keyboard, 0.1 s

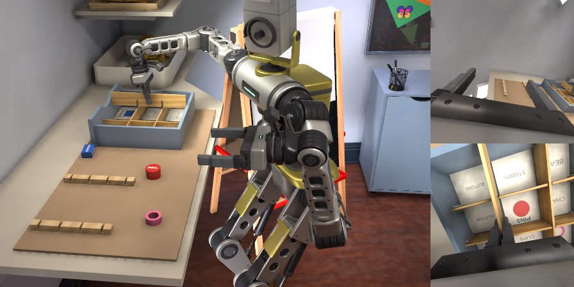R -268 753 1740, 17 99 -3, -14 -1 -99, 4. L -16 490 889, -97 7 21, 22 1 98, 110. Base. Camera 859, -1 48 88, 100 1 0

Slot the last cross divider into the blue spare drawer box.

R> f5 x4
